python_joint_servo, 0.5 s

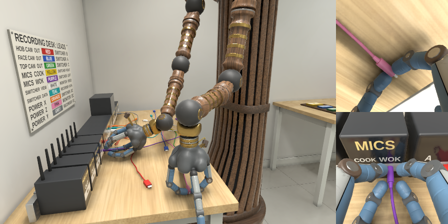R joints -39 30 -27 30 -64 -61 -111, 725 135 46, 89 -23 -39, -45 -62 -65, 26, tips 0 -23 179, 23 0 179, 0 23 179, -23 0 179. L joints 4 7 33 82 -4 -88 -50, 504 516 -1, 0 0 -100, -97 23 0, 8, tips 0 13 162, 142 0 161, 0 -14 162, -138 0 164. Torso joints 599. Base. Camera 764 1042 436, -33 -91 -25, -94 35 -3
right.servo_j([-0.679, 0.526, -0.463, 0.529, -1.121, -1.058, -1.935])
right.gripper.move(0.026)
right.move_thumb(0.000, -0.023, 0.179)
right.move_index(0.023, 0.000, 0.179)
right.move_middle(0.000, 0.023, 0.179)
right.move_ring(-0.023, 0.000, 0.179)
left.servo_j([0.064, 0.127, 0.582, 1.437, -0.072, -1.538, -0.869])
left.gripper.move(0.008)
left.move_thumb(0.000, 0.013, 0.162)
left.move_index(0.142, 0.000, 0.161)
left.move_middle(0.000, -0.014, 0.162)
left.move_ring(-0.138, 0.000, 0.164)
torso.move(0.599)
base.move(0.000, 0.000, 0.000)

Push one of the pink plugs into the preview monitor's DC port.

right.servo_j([-0.658, 0.445, -0.459, 0.707, -1.111, -1.111, -2.032])
right.move_index(0.024, 0.000, 0.179)
left.servo_j([0.062, 0.124, 0.581, 1.446, -0.073, -1.541, -0.867])
left.gripper.move(0.000)
left.move_thumb(0.000, 0.010, 0.160)
left.move_index(0.132, 0.000, 0.168)
left.move_middle(0.000, -0.010, 0.159)
left.move_ring(-0.122, 0.000, 0.174)
